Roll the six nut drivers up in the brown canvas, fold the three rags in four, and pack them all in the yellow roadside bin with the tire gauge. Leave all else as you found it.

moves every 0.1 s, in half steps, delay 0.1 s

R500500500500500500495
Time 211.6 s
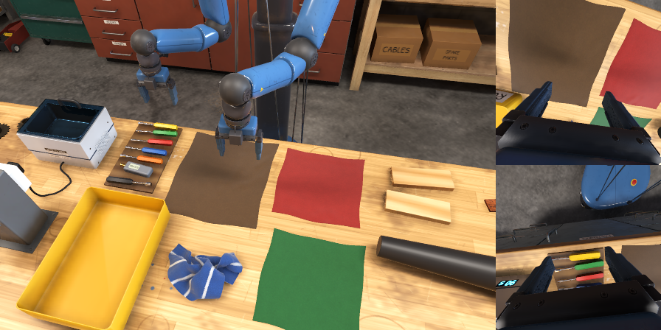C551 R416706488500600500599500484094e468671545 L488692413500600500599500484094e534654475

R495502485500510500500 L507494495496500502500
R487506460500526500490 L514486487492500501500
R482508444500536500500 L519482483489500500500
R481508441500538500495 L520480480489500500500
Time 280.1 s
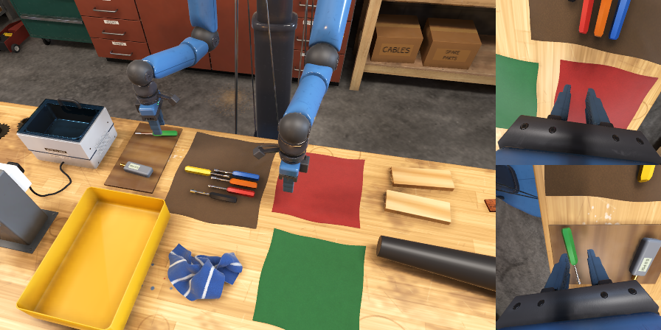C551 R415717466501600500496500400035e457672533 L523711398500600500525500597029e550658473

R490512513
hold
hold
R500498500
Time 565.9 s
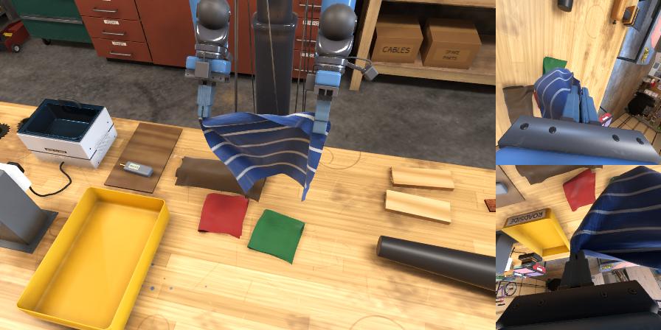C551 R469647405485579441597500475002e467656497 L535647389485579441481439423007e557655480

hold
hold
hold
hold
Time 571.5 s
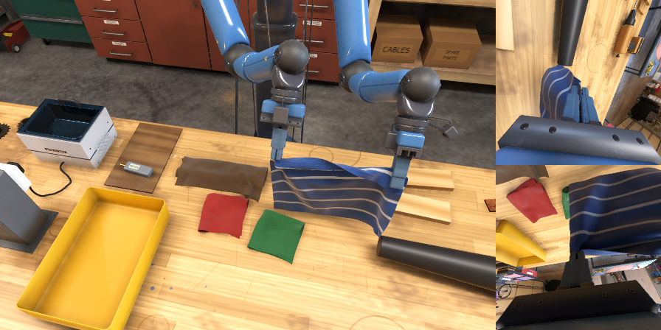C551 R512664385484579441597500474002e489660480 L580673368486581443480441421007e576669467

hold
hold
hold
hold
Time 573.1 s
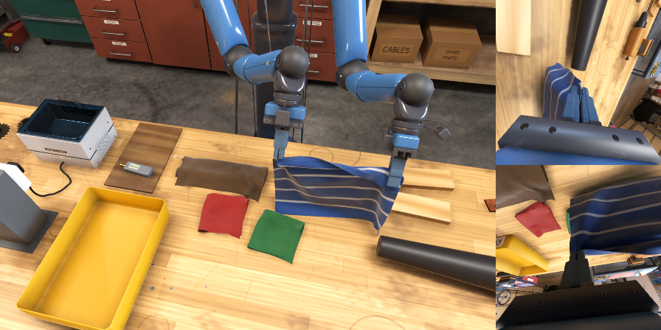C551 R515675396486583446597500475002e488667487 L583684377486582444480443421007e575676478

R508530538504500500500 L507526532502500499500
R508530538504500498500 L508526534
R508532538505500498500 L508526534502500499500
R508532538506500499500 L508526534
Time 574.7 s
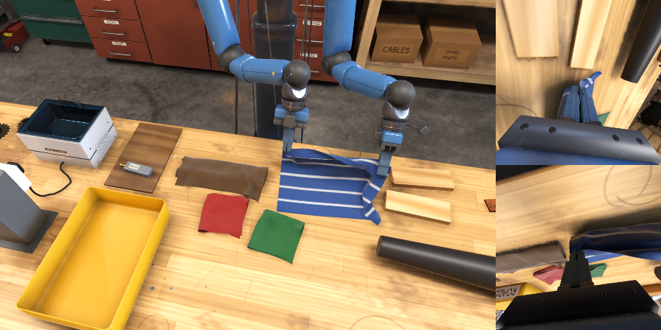C551 R524710432490591461597500475002e479681512 L591714409487584448479446418007e569685510

R510544542508500499500 L509538535502500499500
R510544542508500499500 L509534535502500499500
R508544542508500499500 L510534537503500501500
R509544544510500498500 L510534537503500501500
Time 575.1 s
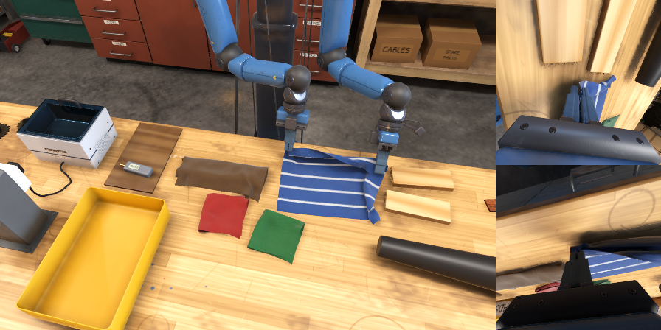C551 R526720441491594466597500474003e477682517 L593722417487585449479448418007e566686517

R508542542511498500500 L509530535504500498500
R508530534508498499500 L507522530
R505520526506500499500 L505512522
R503516523504500500500 L505508517
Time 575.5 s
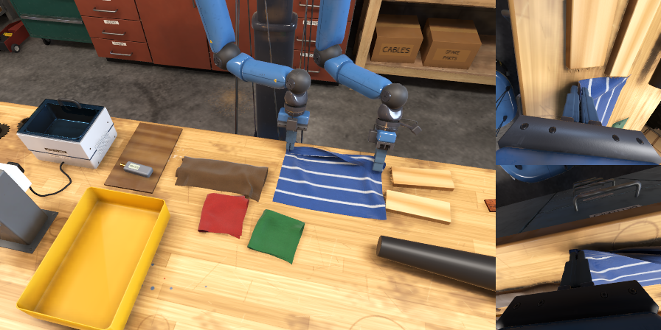C551 R528727449492596471597500475002e475683520 L595727423488586450479449417007e564686522

R504512520504500500500 L505506515
R501508513 L502504510
hold
hold
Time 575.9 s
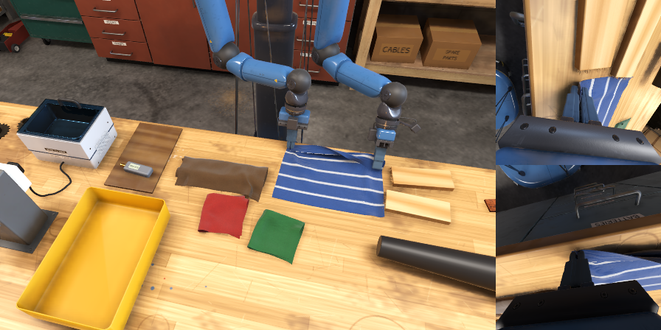C551 R529729452493596473597500475002e475683521 L595728425488586450479449417007e563686523

hold
R498504501502500499515 L502496499506500499519
R498504501502500499532 L502492499510500498500
L500492500
L500496500502500499500
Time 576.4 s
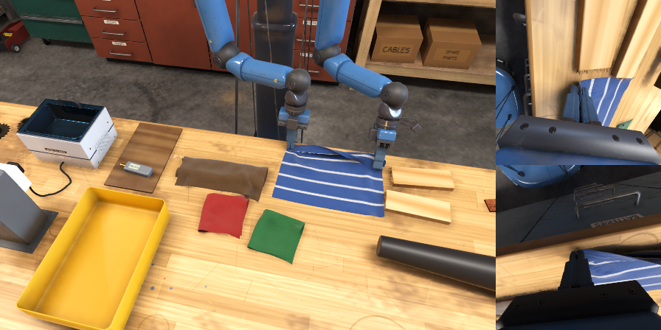C551 R529729452493596473597500475004e475683521 L595727425489588454478453415007e564686522

R499502498
hold
R502500499
hold
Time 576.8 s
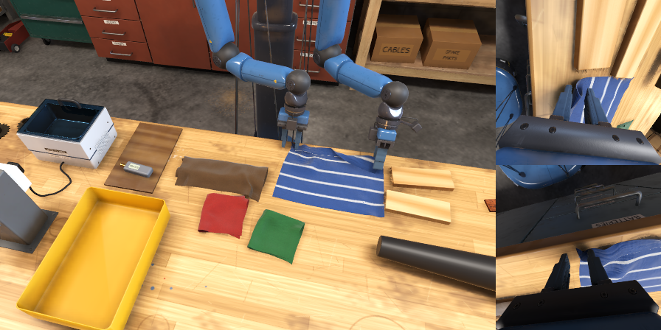C551 R529729452493596473597500475034e475683521 L596727425489588454478453414026e564686522

hold
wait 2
L501500502502500499500
L505500515506500499500
R500498500500500500503 L507500530510500498500
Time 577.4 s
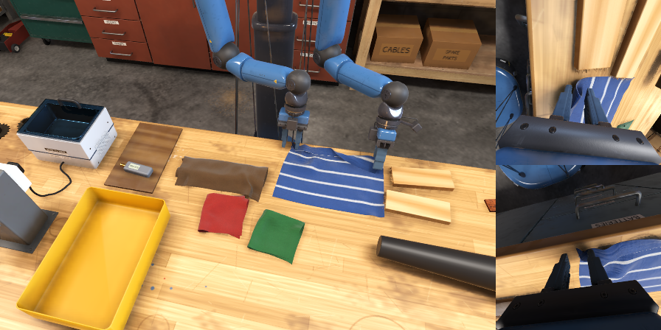C551 R529729452493596473597500475034e475683521 L596727426489589455478454414026e564686521

R500482500 L507500536514500496500
R500464500500500500506 L506494534516500497504
R500454500 L501460522522500495500
R498454496501498502507 L492430506525500493507
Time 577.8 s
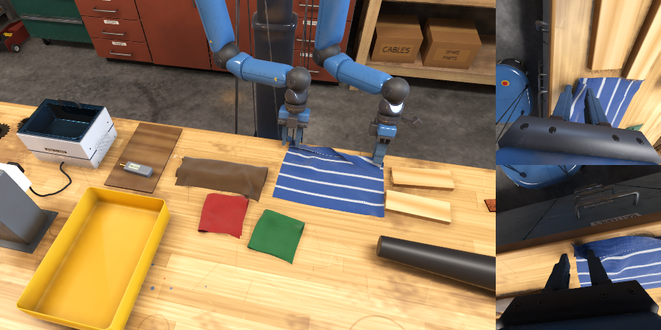C551 R529724452493596473597500475040e475683520 L597725433491593466477464409026e564686521

R498458477502488504500 L481436482520500496500
R496462456505476507503 L473458464510500498504
R495464448506468508500 L470468456506500499500
R495462448506466508503 L469468455506500499503
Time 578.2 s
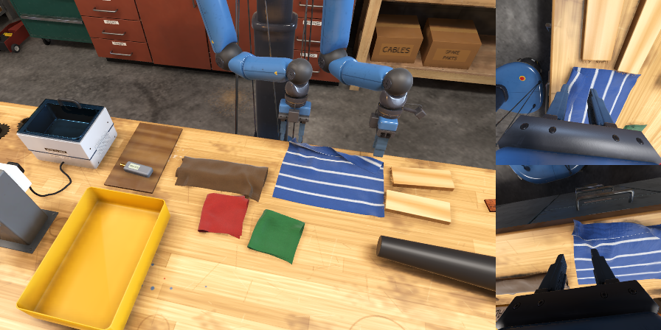C551 R528715445493597475599504488047e479681514 L593713429495597477476476406037e569685510

R495462450504468509500 L470468456
R495464454503470507500 L472472460504500500500
R496478471502482504500 L482482475
hold
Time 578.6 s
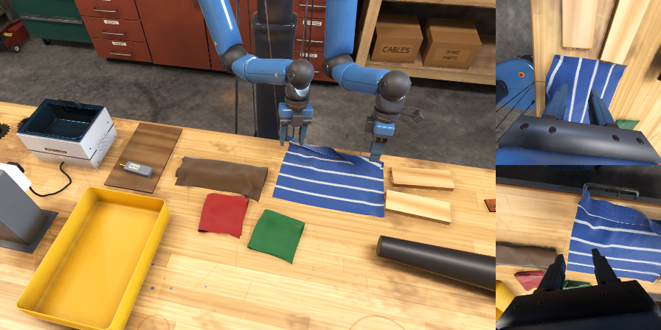C551 R527707435494597476599509511050e483678506 L586707419495598480476480405040e571684500

hold
R502498504500500500500
R501498502
R500500500500498500500
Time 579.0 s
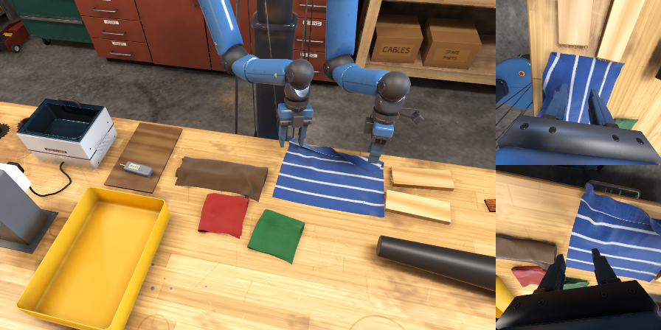C551 R527707435494597477599509512050e483678506 L586707419495598480476480405040e571684500

R499506498503486501500 L504506498502500499500
R499510498506472504500 L507512497504500498503
R499512498506466504500 L509512496504500498500
R502512499506466504500 L509512496504500498504
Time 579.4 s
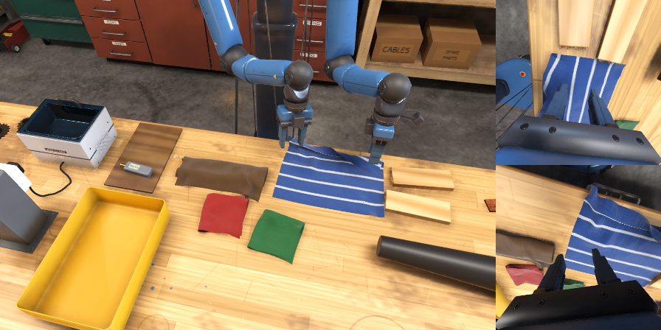C551 R527709434495598479596511526050e483678506 L587709419496598482476482405040e571684499

R500512500506466504500 L509514496505500498500
R499512498506466504500 L510514498506500499500
R499512498506466504500 L510514498504500500500
R499512498504466505500 L509514496504500498500
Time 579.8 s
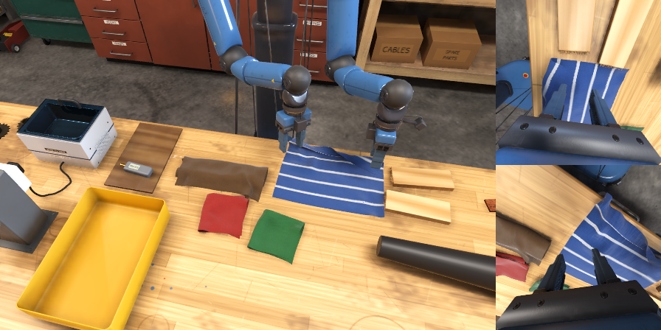C551 R527711434497598482586511551050e482677505 L589712418496599486476486404044e572683498

R500512500506466504500 L509512496505500498503
R500512500506466504500 L509512496
R499510498505468502500 L510514498504500498500
R497512499506468504500 L508514499506500499500
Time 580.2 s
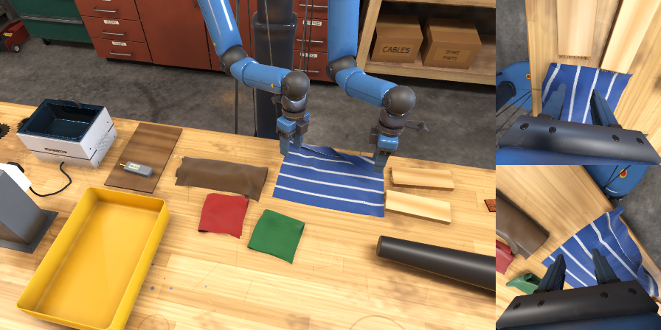C551 R527714434499599486569511571050e482677504 L592715417497599489476489404047e572683496

R498512501506466504500 L507512497506500499500
R500512500506466504500 L509514496505500498503
R499512498506466504500 L509514496504500498500
R497512499506466504500 L507516497504500498500
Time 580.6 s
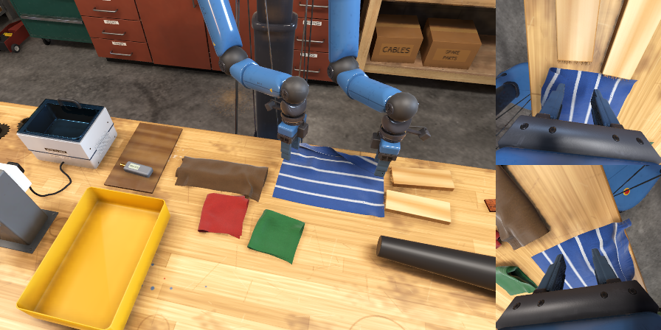C551 R527717433499600490548509587050e482676503 L593718416499600494476494403050e573682493

R498512501506466504500 L506534499508500499500
R500514500505470502500 L502550499512500497500
R499534498509482500500 L500540500
R497550499510494498500 L500522500
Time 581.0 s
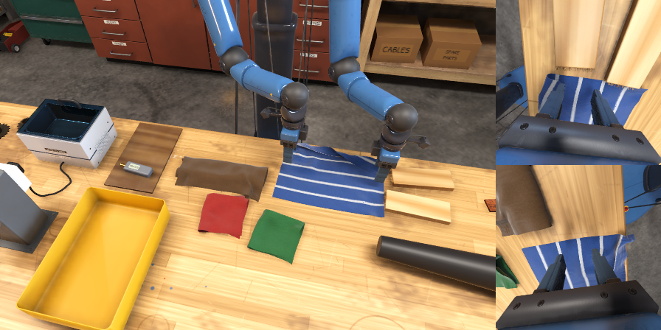C551 R526720433499600495526505596050e483676501 L594726416500600500476500403050e573681492

R498540501507500497500 L500514500
R501522502502500499500 L500512500
R501514502 L499512503
R501512502 L501512502
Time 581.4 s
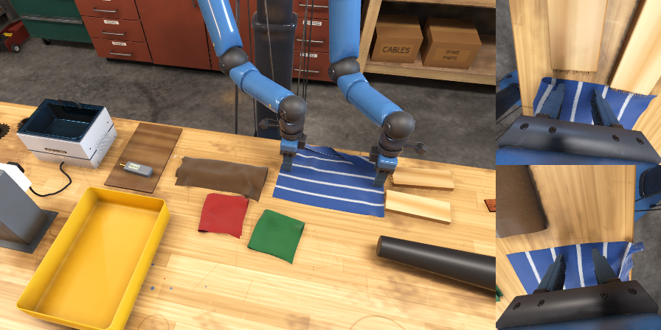C551 R526728433500600499525501597050e482675500 L594730416500600500476500403050e573682492

R500512500 L500506500
R500514500
hold
hold
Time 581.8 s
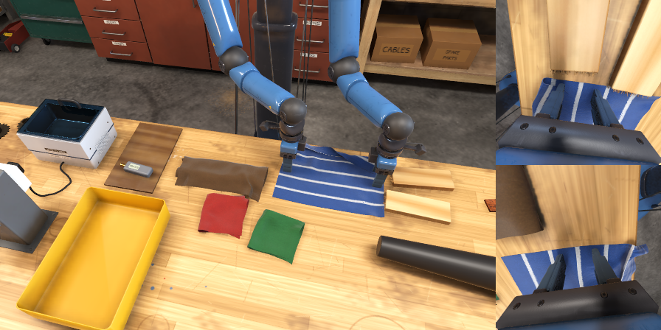C551 R526730433500600499525501597050e482675500 L594730416500600500476500403050e573682492

L500506500500500500494
hold
hold
hold
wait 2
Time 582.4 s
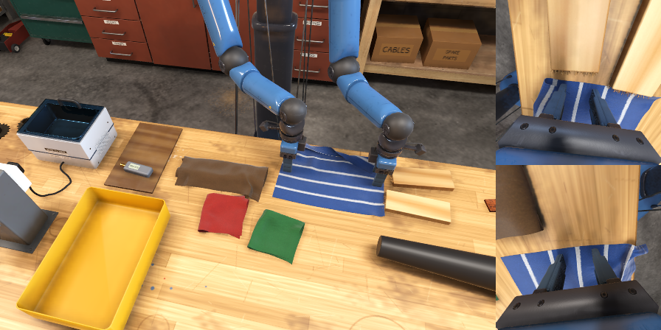C551 R526730433500600499525501597050e482675500 L594730416501600500476501403044e573682492

R499506498500500500495 L499506498500500500496
hold
R500506500500500500494
hold
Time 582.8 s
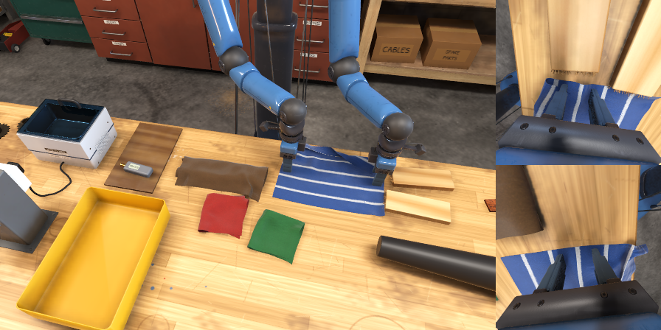C551 R526730433500600500525500597044e482675500 L594730416501600501476501403040e573682492

R499506498498500501496 L501506497498500501495
hold
hold
R499506498500500500495 L499506498500500500496
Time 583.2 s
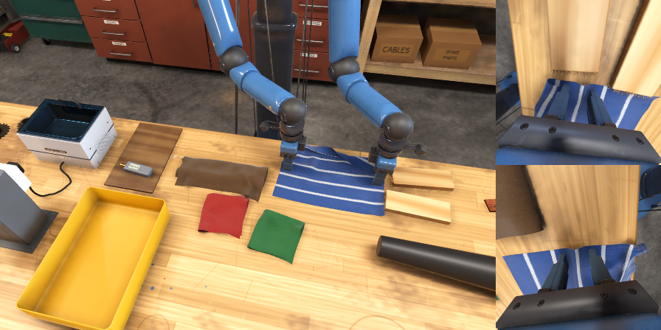C551 R526730433500600499525501597040e482675500 L594730416501600500476501403035e573682492

hold
hold
R499506498500500500496 L499506498498500501495
hold
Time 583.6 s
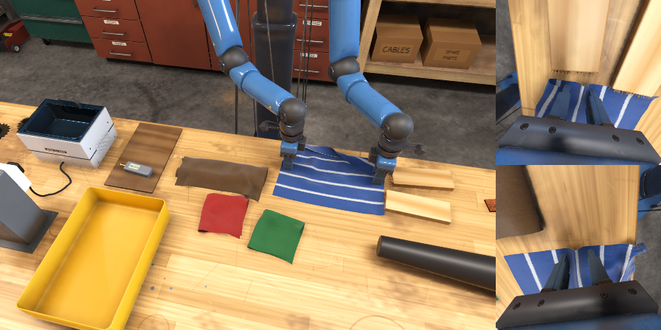C551 R526730434500600500525500597032e482675500 L594730416501600501476501403027e573682492

hold
R499506498498500501495 L501506497500500500495
hold
hold
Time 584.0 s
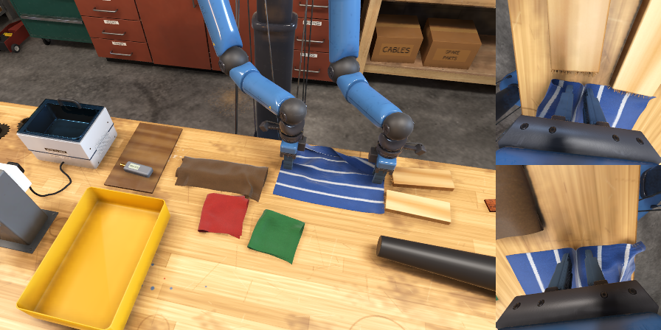C551 R526730433500600499525501597027e482675500 L594730416501600501476501403022e573682492

R499506498500500500495 L499506498500500500495
hold
hold
R499506498500500500496 L499506498498500501496
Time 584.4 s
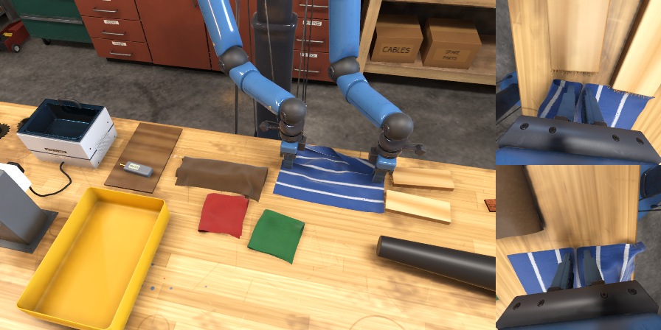C551 R526730433500600499525501597022e482675500 L594730416501600501475501403017e573682492

hold
hold
R499506498500502500495 L501506497500500500493
L501506497500500500493
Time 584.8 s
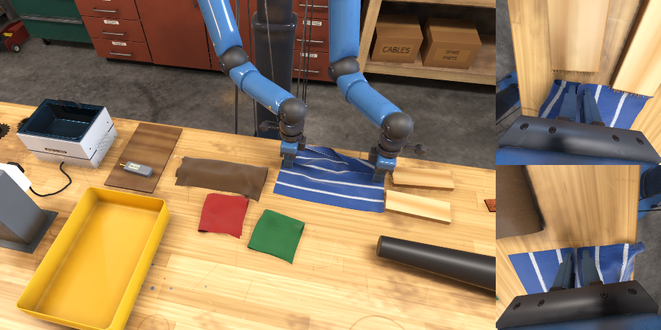C551 R526730433500600500525500597014e482675500 L594730416501600500475500403007e573682492

L500506500
hold
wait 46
R499506498500500500493
R499506498500500500493
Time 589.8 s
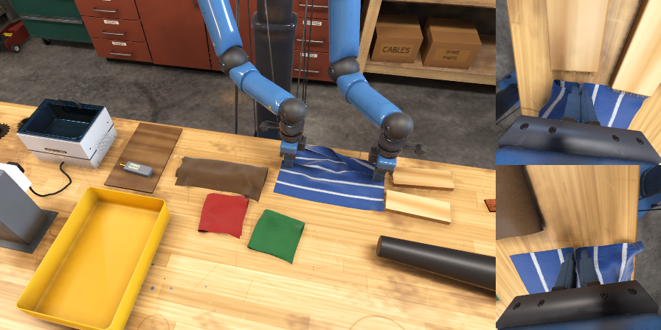C551 R526730433500600500525500597014e482675500 L594730416501600500475500403004e573682492

R500506500500500500493
hold
R500506500500500500495
hold
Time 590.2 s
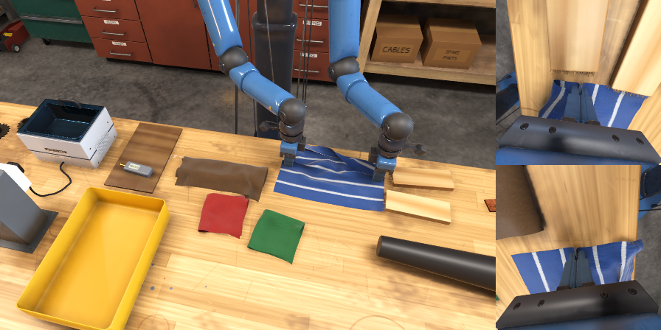C551 R526730433500600499525501597003e482675500 L594730416501600500475500403004e573682492

hold
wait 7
R500486500496500502500 L500486500496500502500
R499466498490500502500 L499466498491500504500
R499454498488500503500 L499454498488500503495
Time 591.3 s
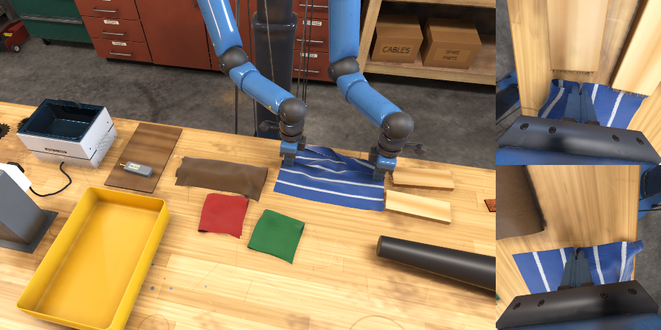C551 R526728433500600497525503597003e482676501 L594728416500600498475498403003e573682493

R500452500488500503500 L500450500488500503500
R498446496485500505500 L498444496486500504500
R497440493483500505500 L497440493482500504500
R496438491481500506500 L496440491480500504500
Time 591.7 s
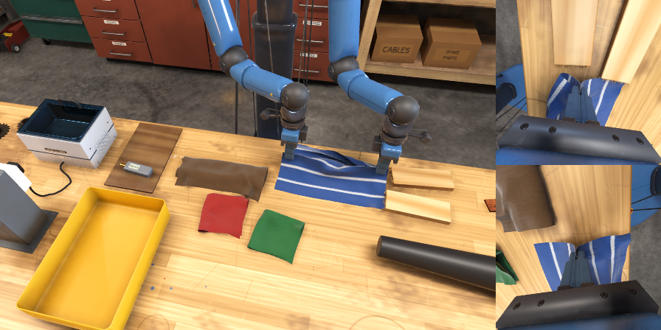C551 R526717432497599487525514596003e482677503 L594716415497599488476487404002e573683495

R496440491480500504500 L496440491481500506500
R494444485482500504500 L494442485485500505500
R492446477486500504500 L490448478488500503500
R490448472489500505500 L490450472488500503500
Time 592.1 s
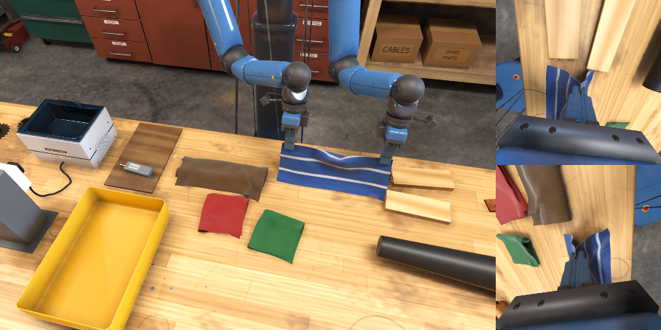C551 R525704429493596473524528593003e484677504 L593703412494597475476474406002e574682494

R489454470490500502500 L489452470488500503500
R488468462494500501500 L488468462
R484484454 L486484454
R485492450 L485492450
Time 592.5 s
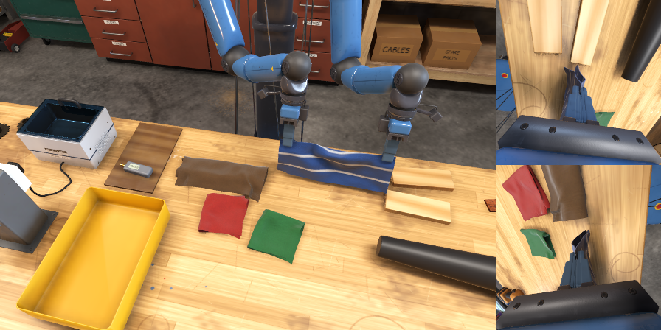C551 R522695422492594468524533591003e485674498 L590695405492595469477468408002e575680487

R484494448 L484494448
R486492447 L484492448
R485492450 L485492450
R486496449 L486496449
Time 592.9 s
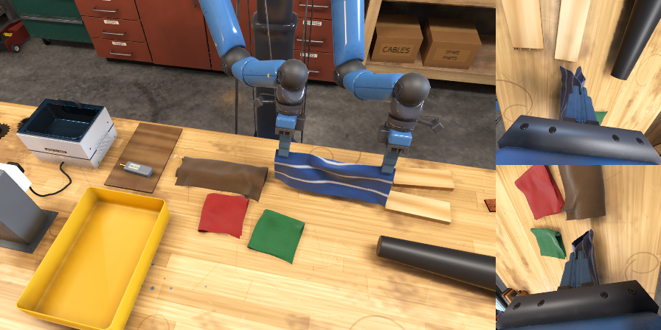C551 R518694410492595468524533591003e485670491 L586693393492595469477468408002e575676478

R487498447500500500500 L487498447
R487500447 L487500445500500500500
R485500446500500500500 L487502445
R487500445 L487500447
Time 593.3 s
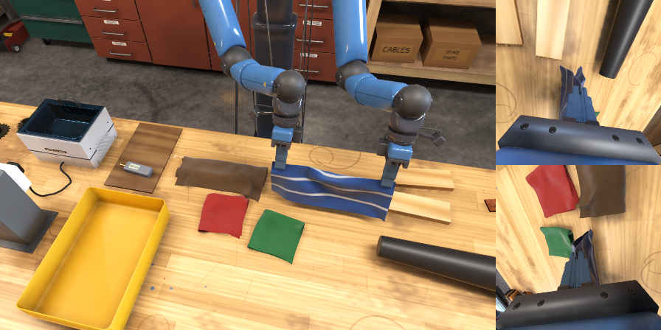C551 R515694399492595469524532592003e486664483 L583693381492595470477469408002e575671469

R489500450502500499500 L487500451500500500500
R492500471 L492500471
L498498490
hold
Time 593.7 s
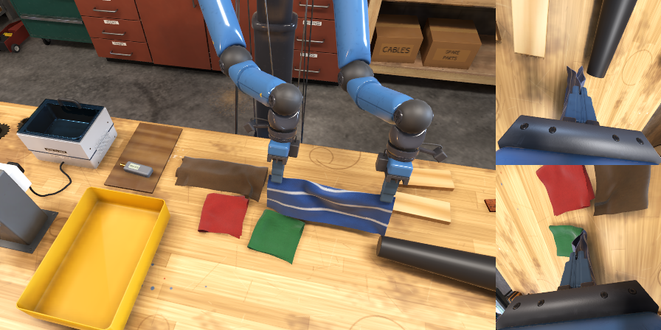C551 R513694390492595470524531592003e486660478 L581694372492595470477469408002e574667464

hold
R501498502
hold
hold
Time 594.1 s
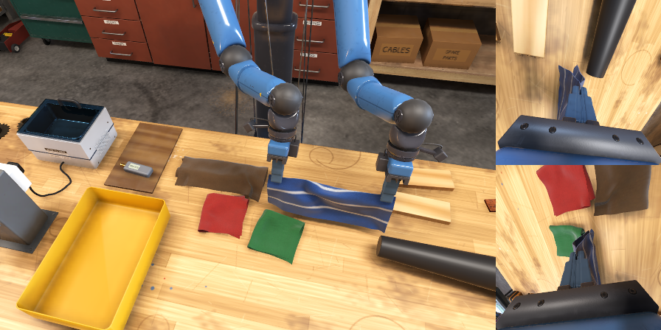C551 R513694390492595470524531592003e486660478 L581693373492595470477469408002e574667464

hold
hold
hold
hold
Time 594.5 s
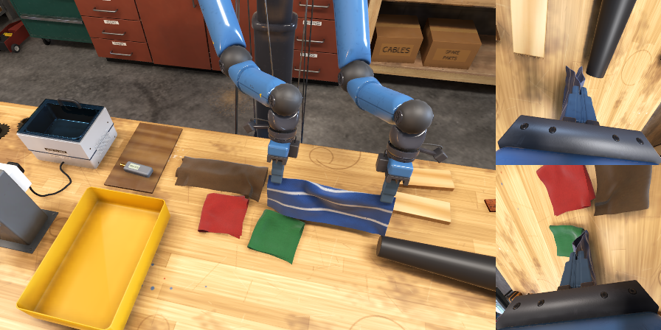C551 R513694390492595470524531592003e486660478 L581694373492595470477469408002e574667464

hold
hold
hold
hold
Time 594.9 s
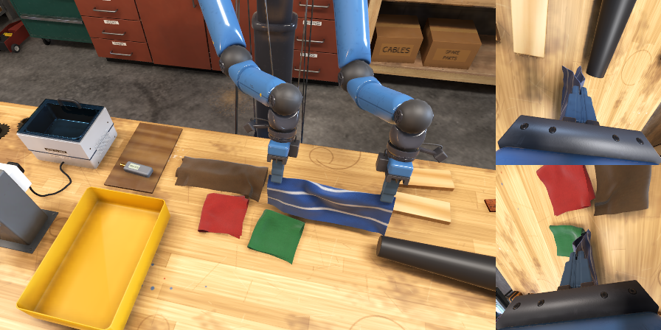C551 R513694390492595470524531592003e486660478 L581694373492595470477469408002e574667464

hold
hold
hold
hold
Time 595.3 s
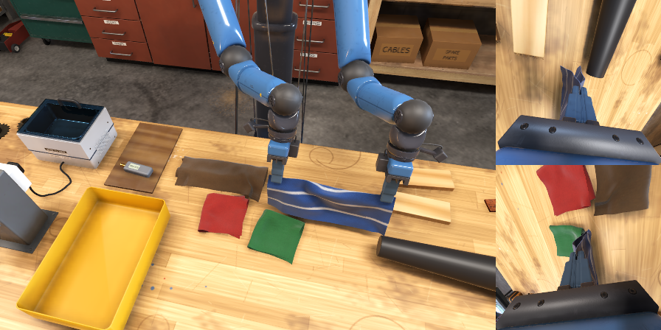C551 R513694390492595470524531592003e486660478 L581694373492595470477469408002e574667464

hold
hold
hold
hold
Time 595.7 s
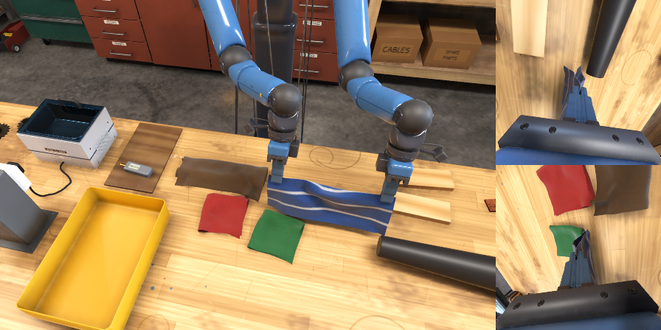C551 R513694390492595470524531592003e486660478 L581694373492595470477469408002e574667464

hold
hold
hold
hold
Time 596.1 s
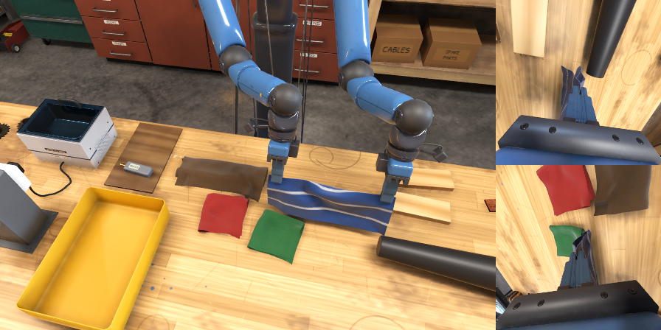C551 R513694390492595470524531592003e486660478 L581694373492595470477469408002e574667464

hold
hold
hold
hold
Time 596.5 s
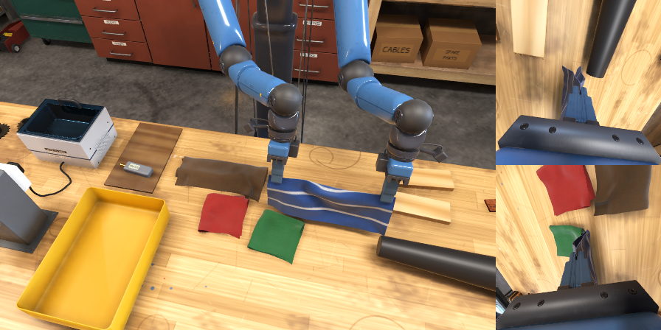C551 R513694390492595470524531592003e486660478 L581694373492595470477469408002e574667464

hold
hold
hold
hold
hold
